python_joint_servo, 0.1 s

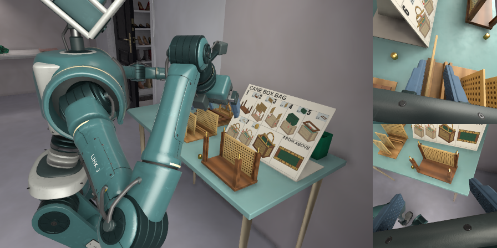R joints 26 65 22 132 -77 96 4, 352 -277 1121, 50 50 -71, 71 -70 1, 110. L joints 71 51 -71 66 -61 71 -71, 581 266 915, 16 -69 -71, -97 -24 1, 30. Torso joints 360. Base. Camera 107 -795 1321, 29 87 -40, 95 -31 2
right.servo_j([0.450, 1.141, 0.378, 2.308, -1.338, 1.683, 0.064])
right.gripper.move(0.110)
left.servo_j([1.236, 0.888, -1.231, 1.150, -1.057, 1.238, -1.231])
left.gripper.move(0.030)
torso.move(0.360)
base.move(0.000, 0.000, 0.000)

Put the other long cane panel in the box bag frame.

left.servo_j([1.200, 0.875, -1.232, 1.131, -1.057, 1.212, -1.263])
